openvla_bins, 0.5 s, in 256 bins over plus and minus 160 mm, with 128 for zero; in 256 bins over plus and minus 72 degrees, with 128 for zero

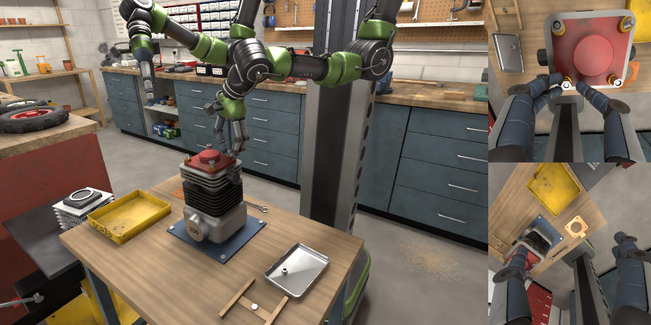R -276 -209 826, 4 90 44, -28 -41 87, 126, tips 0 -75 146, 12 74 147, -12 74 147. L -40 -36 752, -4 93 35, -70 -28 65, 19, tips 0 18 145, 12 -18 146, -12 -18 146. Base. Camera 549, -4 -90 -44

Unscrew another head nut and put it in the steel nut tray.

128 128 128 128 128 128 255 128 128 128 128 128 128 128 128 128 130 128 128 127 171 155 39 128 128 128 128 128 128 128 128 128 128 128 128
